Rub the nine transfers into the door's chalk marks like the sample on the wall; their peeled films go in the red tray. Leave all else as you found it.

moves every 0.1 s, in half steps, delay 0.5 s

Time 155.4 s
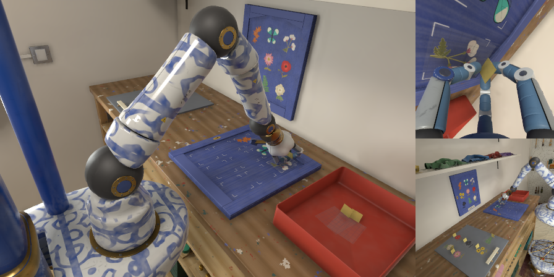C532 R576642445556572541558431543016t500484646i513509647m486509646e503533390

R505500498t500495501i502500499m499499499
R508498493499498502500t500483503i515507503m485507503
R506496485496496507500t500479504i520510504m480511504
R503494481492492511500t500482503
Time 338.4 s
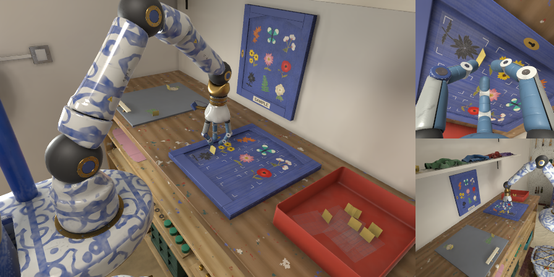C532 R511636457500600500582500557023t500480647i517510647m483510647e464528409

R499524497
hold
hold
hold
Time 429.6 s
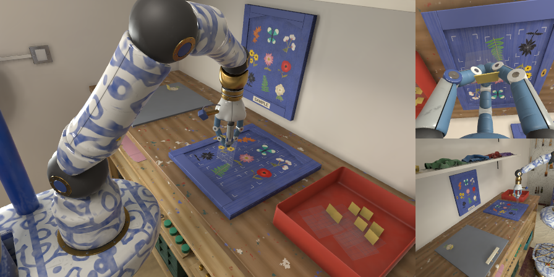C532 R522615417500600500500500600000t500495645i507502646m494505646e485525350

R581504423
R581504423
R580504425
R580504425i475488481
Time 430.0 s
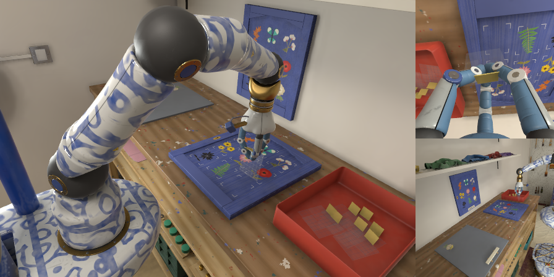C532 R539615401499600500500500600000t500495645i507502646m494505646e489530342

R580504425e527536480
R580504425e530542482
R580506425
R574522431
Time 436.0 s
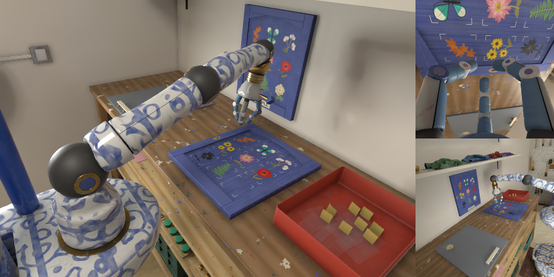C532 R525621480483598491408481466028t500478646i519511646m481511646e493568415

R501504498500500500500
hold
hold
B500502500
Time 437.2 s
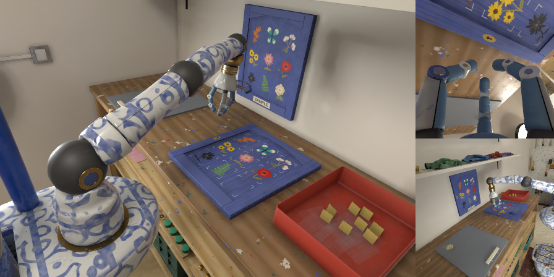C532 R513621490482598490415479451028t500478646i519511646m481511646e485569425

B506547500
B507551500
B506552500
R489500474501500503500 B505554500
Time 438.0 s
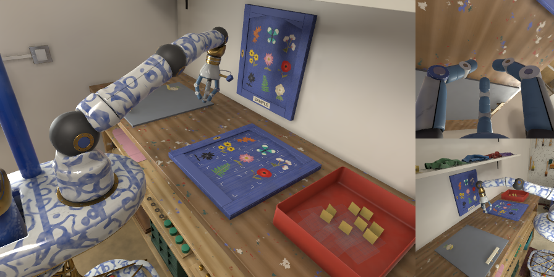C532 R496621524482598489415479451028t500478646i519511646m481511646e471562449

R505510496 B506562501
R534532517 B507561500
R518516510 B509561499
R503498504 B507559500
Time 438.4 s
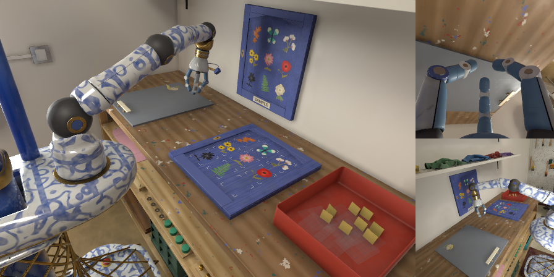C532 R483620541482598489415479451028t500478646i519511646m481511646e460561469

R511504508 B506557501
R511504508500500500500 B506555500
B506551500
B505548498
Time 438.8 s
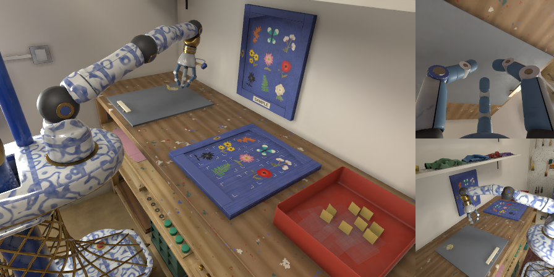C532 R469621562481598489416478451028t500478646i519511646m481511646e446568496

R474494513 B504546502
B505542501
B505536500
B504532500
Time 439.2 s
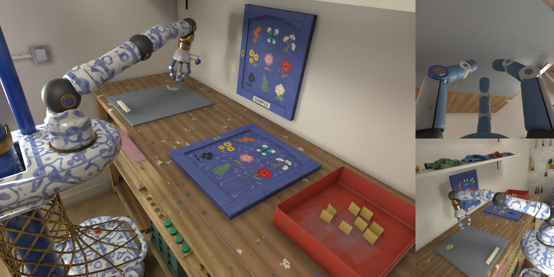C532 R463622582480597490416478451028t500478646i519511646m481511646e433569519

B503527500
B503522500
B502516500
B501510500
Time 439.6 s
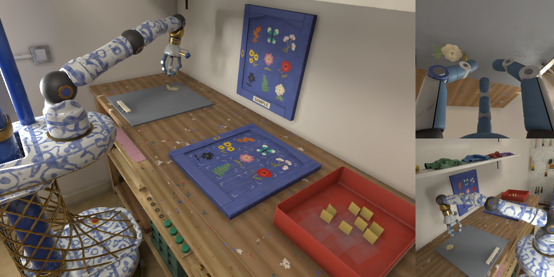C532 R450622600482598489416479451028t500478646i519511646m481511646e422569536

hold
hold
hold
hold
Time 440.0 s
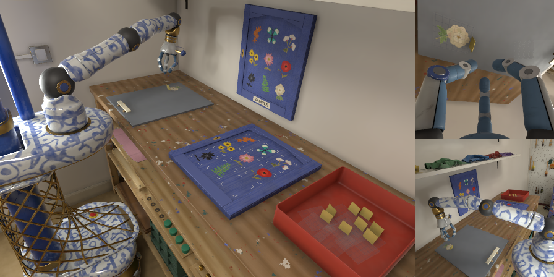C532 R445622608482598489416479451028t500478646i519511646m481511646e417569544

hold
R501528498500502500500
R504558497500504500500t500506498i493496497m507496497
R505572496500506500500t500502500i499499500m501499500
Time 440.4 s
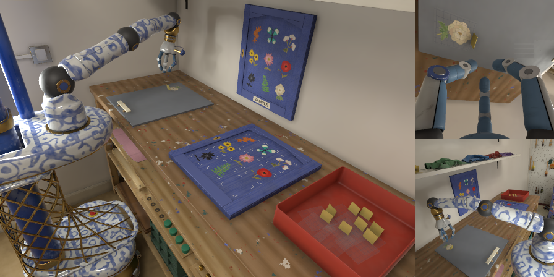C532 R445621609482598489416479451028t500478646i519511646m481511646e417569545

R504570497t500505499i494497498m506497498
R504562497500504500500t500511495i487492493m513493493
R504554500t500498501i501501501m499501501
R504544500t500495502m495503503
R504536502
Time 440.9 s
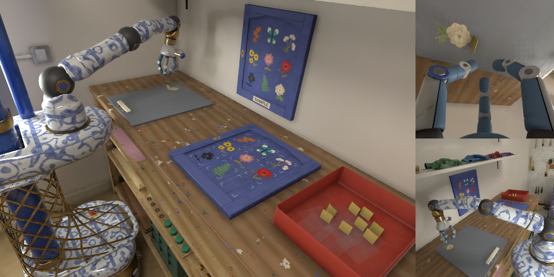C532 R445629608481598489415479452022t500481646i517510645m484509645e420569542

R502520501
R500508500
hold
hold
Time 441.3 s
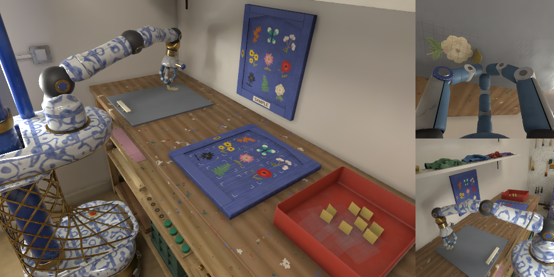C532 R446642608481598489414478454011t500485645i511506643m489506643e422573542

hold
hold
R500498500
R500496500
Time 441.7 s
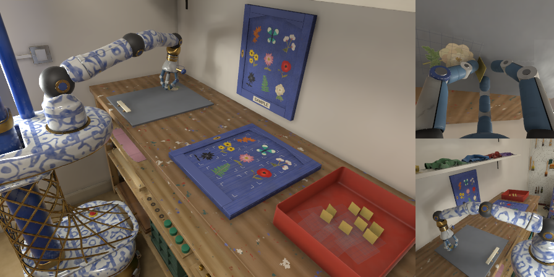C532 R446646608481598490414478454023t500480647i517510646m483510647e422575542

hold
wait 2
R504502502t500505500i497498500m504498500
R507504504
Rt500505500i497498500m504497500
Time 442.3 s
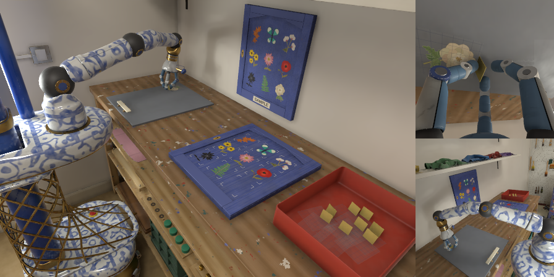C532 R446645608481598490414479454023t500480647i517510646m483510647e422574542

Rt500505500i496498500m504497500
Rt500505500i496498500m504497500
Rt500505500i496498500m505498500
Rt500505500i496498500m505498500
Rt500500499i496497500m505497500
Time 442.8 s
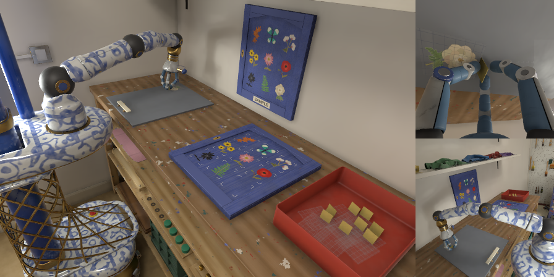C532 R447646609481598490414478454016t500485647i514508646m486508647e422576543

Rt500499500i496497500m505496500
Ri495496499m505496499
R500494500i495496500
R500470500t500503499i497498498m505497497
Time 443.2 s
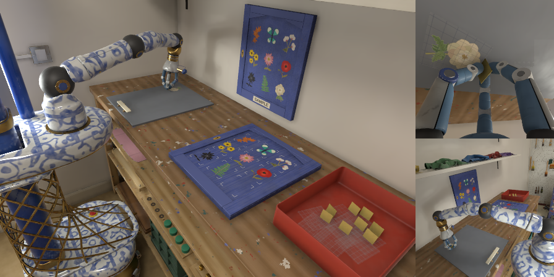C532 R447646609481598490414478454006t500490647i511507647m491506647e422576543

R500446500t500507496i493496495m509495494
R500434496500508500500
R500440491500518500500t500507497i492496496m509495495
R500458484500528500500
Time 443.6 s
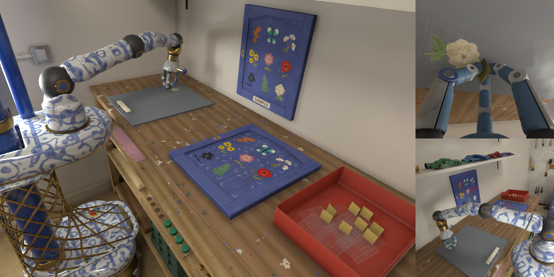C532 R447646609481598490414478454003t500488647i508504648m494503648e422576543

R500476479499536502500
R501488478499540502500
R501494478499540502500
R498498478500540500500
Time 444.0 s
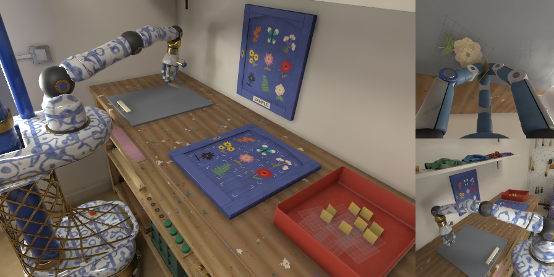C532 R447634608481598491411479459000t500490646i507504646m495503647e421570542

R498498478500540500500
R498498478500540500500
R501498478499540502500
R501498478499540502500
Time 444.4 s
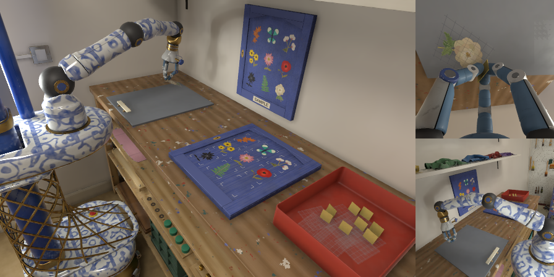C532 R447631603479598497403479488000t500490647i507504647m495503647e424561534

R500498479499540502500
R500498479500540500500
R500498479500540500500
R500498479500540500500
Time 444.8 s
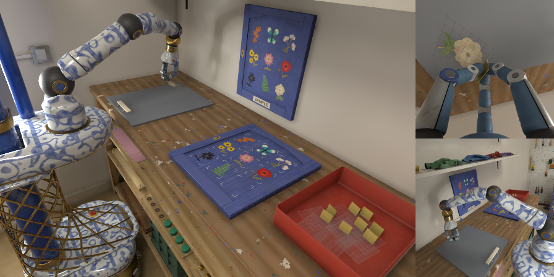C532 R447631600479598503403479513000t500490647i507504647m495503647e425552526

R498498478499540502500
R498498478499540502500
R500498479500540500500
R500500479500540500500
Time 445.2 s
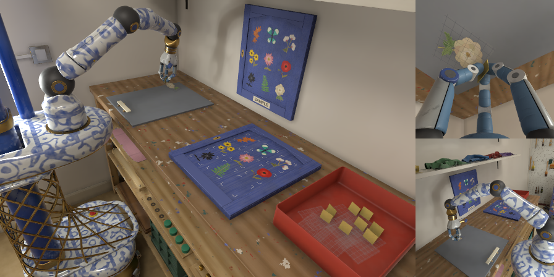C532 R447630595481598509411479541000t500490647i507504647m495503647e424545520

R500500479498540499500
R498498478499540502500
R498498478499538502500
R500498479500538500500
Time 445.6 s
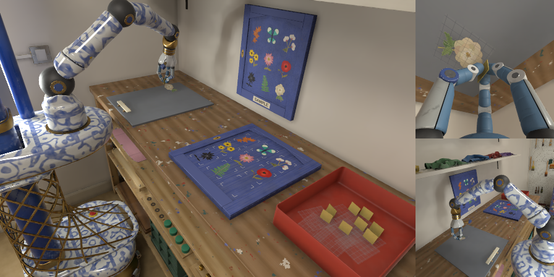C532 R447630591484598514427479565000t500490647i507504647m495503647e421539516

R500498479498540499500
R498498478500540500500
R500500479500540500500
R500500479499540502500
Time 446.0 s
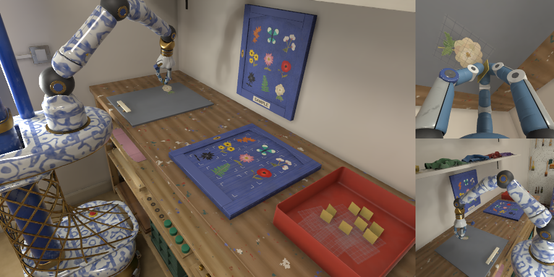C532 R447630586489598518451479585000t500490647i507504647m495503647e417534512

R497498480499540502500
R498498478500540500500
R498498478498540499500
R500500479497540501500
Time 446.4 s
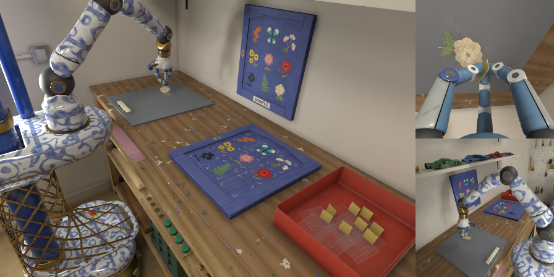C532 R447630582495598521478479595000t500490647i507504647m495503647e412529510

R499500481499540502500
R499498481500540500500
R500498479500540500500
R498500478500540500500
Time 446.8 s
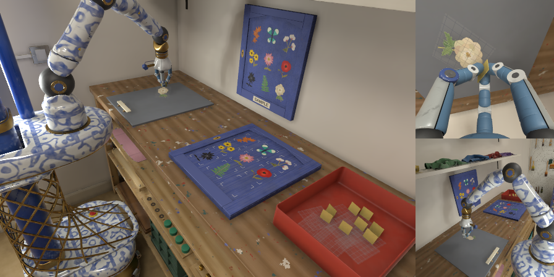C532 R447630578500598521503479598000t500490647i507504647m495503647e407525509

R500500479500540500500
R497498480497538501500
R499498481497538501500
R500498479498540499500
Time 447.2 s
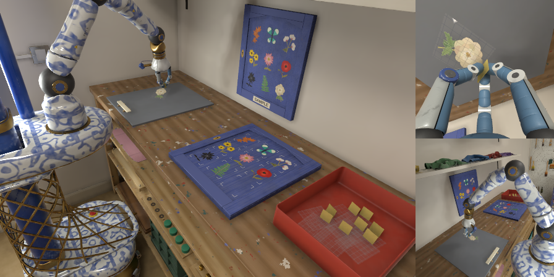C532 R447630574507598520535479591000t500490647i507504647m495503647e402522508

R500500479500540500500
R497500480500540500500
R501500482500538500500
R500500488498524499500
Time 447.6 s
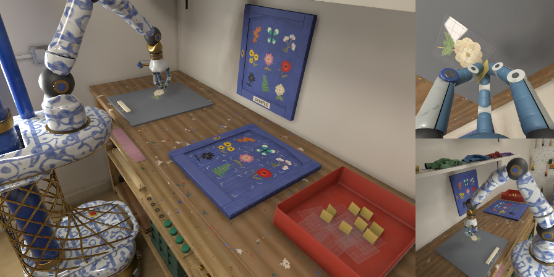C532 R447629569512598516559480578000t500490647i507504647m495503647e397520509

hold
hold
hold
B500499500
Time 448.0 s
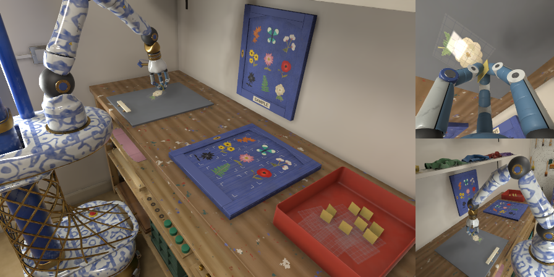C532 R447629565516598513578479559000t500490647i507504647m495503647e393519509

B499496500
B499491500
R501498498502500501500 B498485500
B498480500
B497475500
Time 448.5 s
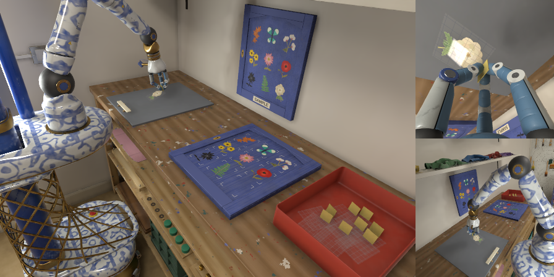C532 R447629565517598512579479558000t500490647i507504647m495503647e393519509

B496470500
B495466500
B495462500
B495458500
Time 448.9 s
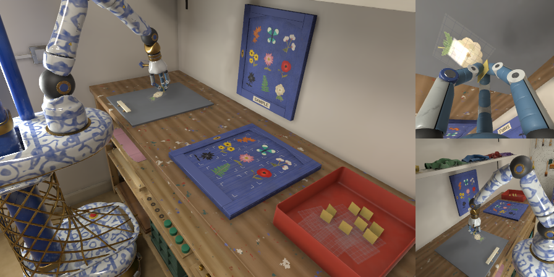C532 R450629560516598512579479558000t500490647i507504647m495503647e396519504

B494454499
B493451499
B493448500
B493445500
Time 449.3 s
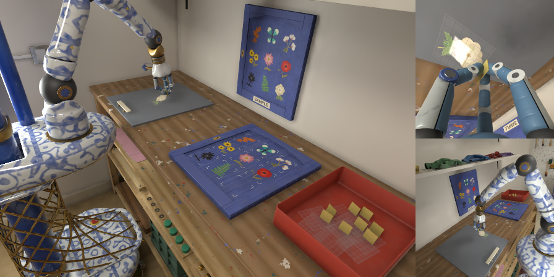C532 R456629548516598512579479558000t500490647i507504647m495503647e402519492

B492441498
B492439498
B490436496
B490437499
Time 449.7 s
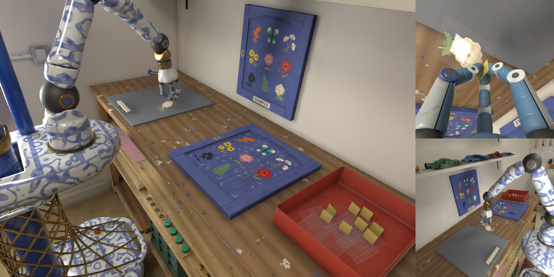C532 R464628531517598512579479558000t500490647i507504647m495503647e412519474

B492439502
B493440501
B494439503
B494436504
